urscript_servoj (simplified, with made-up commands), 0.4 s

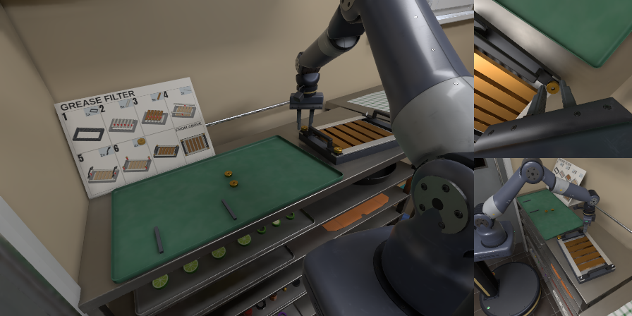R joints 5 57 57 0 66 -160, 643 -49 56, 0 0 -100, 43 90 0, 28. Torso joints 532. Base. Camera -83 298 417, 85 -9 -52, -17 -98 -10
servoj([0.0856, 0.9912, 0.9900, 0.0017, 1.1595, -2.7849])
rq_move(189)
set_torso([0.532])
set_base([0.000, 0.000, 0.0000])

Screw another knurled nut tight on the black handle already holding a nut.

servoj([0.0879, 0.9869, 0.9984, 0.0072, 1.1501, -2.7907])
rq_move(226)
set_base([0.000, 0.000, 0.0001])
